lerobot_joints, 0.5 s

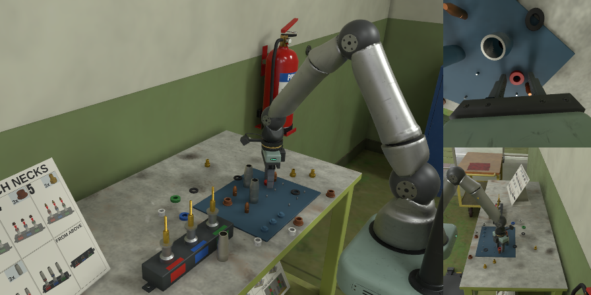R joints 3 27 -2 118 2 35 -46, 480 -41 840, 0 0 -100, 64 -77 0, 46. Torso joints 462. Base. Camera -137 1035 1525, 55 -72 -42, -79 -61 2
{"j1.pos": 3.3, "j2.pos": 26.5, "j3.pos": -2.3, "j4.pos": 118.2, "j5.pos": 1.5, "j6.pos": 35.4, "j7.pos": -46.2, "grip.pos": 42, "t1.pos": 461.6, "forward.pos": 0.0, "left.pos": 0.0, "turn_left.pos": 0.0}

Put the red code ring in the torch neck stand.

{"j1.pos": 3.3, "j2.pos": 25.4, "j3.pos": -2.3, "j4.pos": 118.1, "j5.pos": 1.4, "j6.pos": 36.6, "j7.pos": -46.1, "grip.pos": 0, "t1.pos": 461.6, "forward.pos": 0.0, "left.pos": -0.2, "turn_left.pos": 0.0}
